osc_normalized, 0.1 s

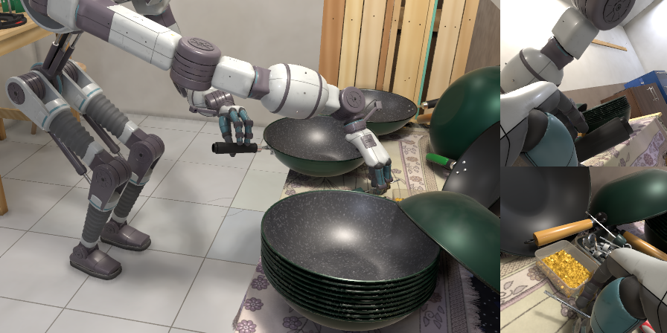R 1035 -22 593, 15 16 -98, 67 -75 -2, 15, tips 21 40 153, 30 76 155, 6 76 155. L 619 -94 663, 47 -63 -62, -58 31 -75, 53, tips 21 -21 153, 30 -94 155, 6 -95 154. Base. Camera 1251 -1411 1347, -36 81 -46, 91 42 2

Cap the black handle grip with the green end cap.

[0.001, -0.003, 0.003, 0.000, 0.000, 0.000, 0.88, 0.000, 0.016, 0.000, 0.000, -0.013, 0.000, 0.000, -0.013, 0.000, 0.000, 0.000, 0.000, 0.000, 0.000, 0.000, 0.11, 0.000, 0.000, 0.000, 0.000, 0.000, 0.000, 0.000, 0.000, 0.000, 0.000, 0.000, 0.000]
